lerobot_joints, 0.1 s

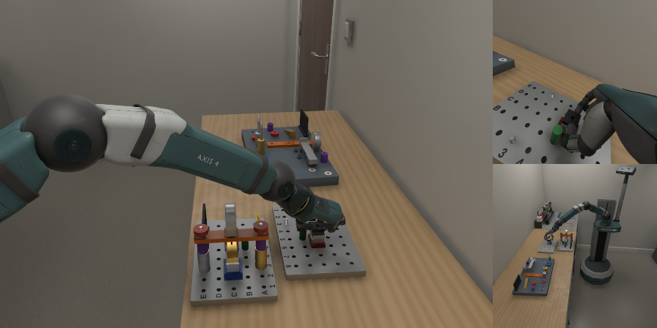R joints 64 57 67 15 36, 424 -668 54, 39 1 -92, -3 -100 -2, 13, tips 18 27 107, 17 66 108, 6 45 63. Torso joints 620. Base. Camera -272 -472 596, 88 -5 -46, -6 -100 -2
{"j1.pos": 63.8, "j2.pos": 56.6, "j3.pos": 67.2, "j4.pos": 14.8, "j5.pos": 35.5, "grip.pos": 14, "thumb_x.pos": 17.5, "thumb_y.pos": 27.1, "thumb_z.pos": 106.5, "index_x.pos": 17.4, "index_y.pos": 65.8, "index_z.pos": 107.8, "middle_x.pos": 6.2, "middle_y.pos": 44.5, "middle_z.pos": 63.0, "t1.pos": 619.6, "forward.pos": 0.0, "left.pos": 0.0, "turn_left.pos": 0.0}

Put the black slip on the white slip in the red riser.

{"j1.pos": 63.9, "j2.pos": 56.8, "j3.pos": 67.5, "j4.pos": 14.0, "j5.pos": 36.3, "grip.pos": 0, "thumb_x.pos": 17.5, "thumb_y.pos": 31.2, "thumb_z.pos": 104.5, "index_x.pos": 18.5, "index_y.pos": 59.1, "index_z.pos": 105.0, "middle_x.pos": 6.2, "middle_y.pos": 44.6, "middle_z.pos": 63.0, "t1.pos": 619.5, "forward.pos": 0.0, "left.pos": 0.0, "turn_left.pos": 0.0}
